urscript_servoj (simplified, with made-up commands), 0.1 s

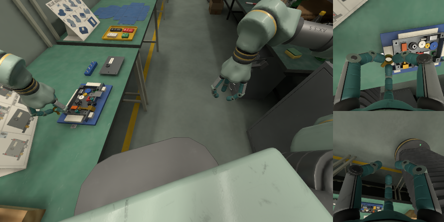R joints 104 71 -92 130 -119 118 56, 352 -330 169, 0 0 -100, -81 59 0, 35, tips 0 -26 147, 22 13 147, -22 13 147. L joints 90 54 -90 106 -138 108 18, 522 325 102, 18 13 -97, 98 0 19, 18, tips 0 18 132, 15 -8 133, -14 -7 132. Torso joints 313. Base. Camera 94 -21 537, 54 -17 -82, -29 -96 0
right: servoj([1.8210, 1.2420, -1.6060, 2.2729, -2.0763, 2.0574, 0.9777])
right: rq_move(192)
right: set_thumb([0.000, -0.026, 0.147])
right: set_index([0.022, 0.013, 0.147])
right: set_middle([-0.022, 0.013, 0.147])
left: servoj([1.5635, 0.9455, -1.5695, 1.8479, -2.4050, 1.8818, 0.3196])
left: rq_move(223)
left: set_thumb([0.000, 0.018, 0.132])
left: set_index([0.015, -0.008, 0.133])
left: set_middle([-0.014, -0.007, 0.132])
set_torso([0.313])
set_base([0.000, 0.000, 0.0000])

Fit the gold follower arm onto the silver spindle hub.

right: servoj([1.8211, 1.2428, -1.6055, 2.2736, -2.0755, 2.0572, 0.9779])
right: set_index([0.023, 0.013, 0.147])
left: servoj([1.5080, 0.7445, -1.5657, 1.5423, -2.4058, 1.7940, 0.2675])
left: rq_move(249)
left: set_thumb([0.000, 0.014, 0.130])
left: set_index([0.008, -0.003, 0.128])
left: set_middle([-0.006, -0.005, 0.128])
set_base([0.000, 0.000, 0.0002])
